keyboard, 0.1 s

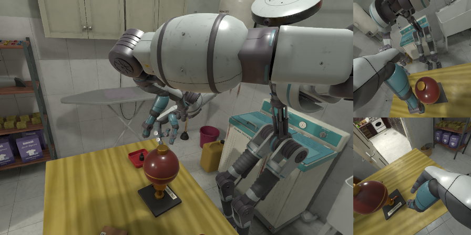R -4 488 723, 9 68 -73, -93 31 18, 12, tips 21 35 153, 23 81 155, 9 54 93. L -8 309 548, -1 100 0, -65 -1 -76, 119, tips 22 23 146, 30 -139 148, 6 -140 149. Camera 639, 4 45 89, 100 -9 0

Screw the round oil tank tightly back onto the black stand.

R> a1 f1 L> d1 w1
